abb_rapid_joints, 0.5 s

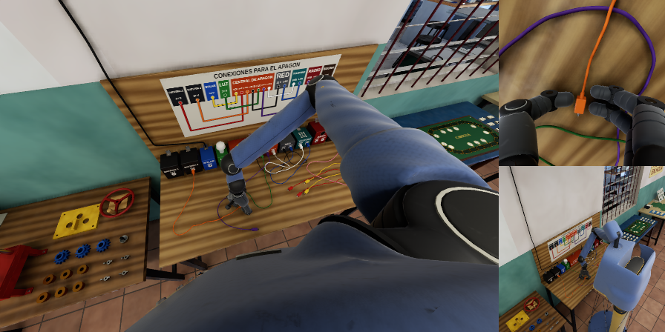R joints 77 28 -122 120 -62 -29 152, 476 -103 2, 0 -2 -100, 90 44 0, 24, tips 0 -24 158, 15 22 159, -15 23 160. Torso joints 879. Base. Head -20 54. Camera 125 -30 885, 55 -20 -81, -34 -94 0
MoveAbsJ [77.1,27.8,-122.2,119.6,-62.3,-28.6,152.3], vmax, fine, tool0;
g_MoveTo 23.7;
Set_thumb [0.0,-23.8,158.3];
Set_index [15.2,22.2,159.1];
Set_middle [-15.2,22.6,159.6];
Set_torso [879.3];
Set_base [0.0,0.0,0.0];
Set_head [-20.0,54.1];

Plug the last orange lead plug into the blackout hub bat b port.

MoveAbsJ [77.0,27.8,-122.3,119.5,-62.1,-28.9,151.9], vmax, fine, tool0;
g_MoveTo 15.5;
Set_thumb [0.0,-20.3,158.7];
Set_index [15.2,18.6,160.6];
Set_middle [-15.2,18.6,160.6];
